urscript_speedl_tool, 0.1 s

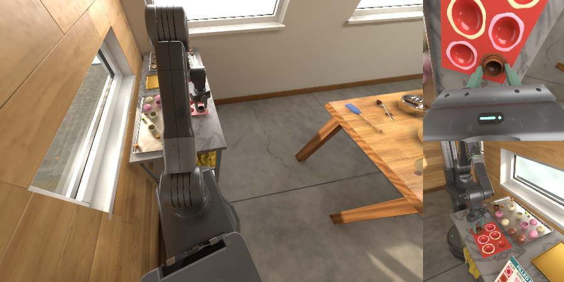R -64 653 702, 0 100 0, 86 0 51, 49. Base. Camera 692, 0 83 56, 100 0 0

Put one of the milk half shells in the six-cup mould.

speedl(in_tool([0.000, 0.000, 0.000, 0.00, 0.00, 0.00]), a=5)
rq_move(110)
set_base([0.000, 0.000, 0.00])
